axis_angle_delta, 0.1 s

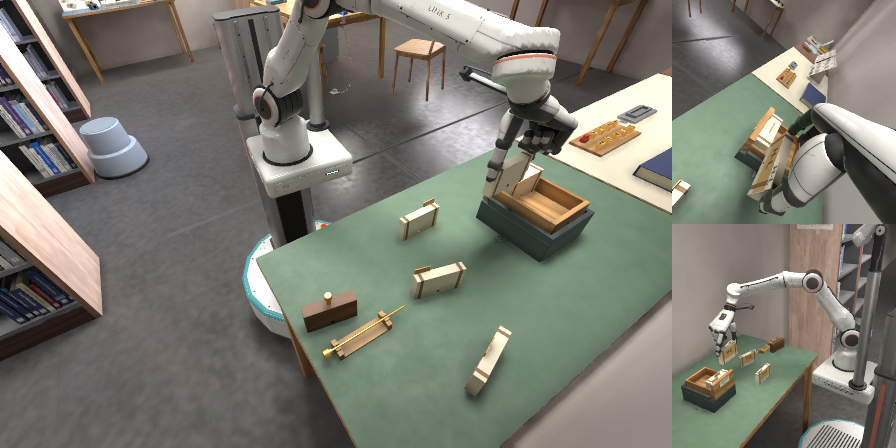R 573 414 1051, 1 -1 -100, -15 99 -1, 83, tips 21 -4 177, 21 137 179, 9 64 89, -14 60 80, -31 59 72. Base. Camera 993 -193 1492, -67 25 -70, 40 91 -6

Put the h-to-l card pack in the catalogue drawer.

position: 0.0 4.8 2.1; rotation: 0.62 0.33 -0.71 0.7; gripper: 6.7; thumb: 0.0 1.7 0.2; index: 0.1 -1.5 0.3; middle: 0.0 0.0 0.0; ring: 0.0 0.0 0.0; little: 0.1 0.0 0.0
base: 0.0 0.0 0.0
